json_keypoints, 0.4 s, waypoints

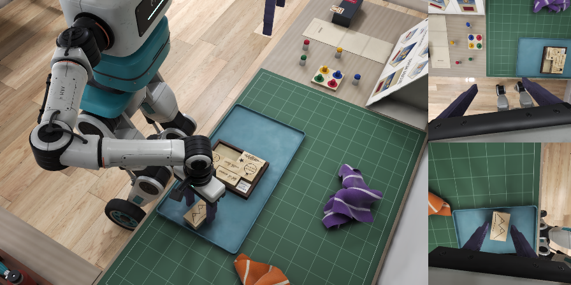R 444 -417 859, 0 0 -100, -93 37 0, 63. L 470 102 1119, 0 0 -100, 0 -100 0, 128. Camera 667 -908 1865, -21 56 -80, 94 35 0
{"right": {"points": [443.8, -416.4, 978.7, 482.1, -432.1, 858.6, 405.0, -401.5, 858.7]}, "left": {"points": [469.9, 101.7, 1239.4, 470.0, 27.6, 1119.4, 469.8, 175.6, 1119.3]}}

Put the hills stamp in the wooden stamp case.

{"right": {"points": [443.6, -416.7, 978.9, 468.1, -426.8, 858.9, 418.9, -407.2, 858.9]}, "left": {"points": [469.9, 101.4, 1239.3, 469.8, 27.4, 1119.4, 470.1, 175.4, 1119.3]}}
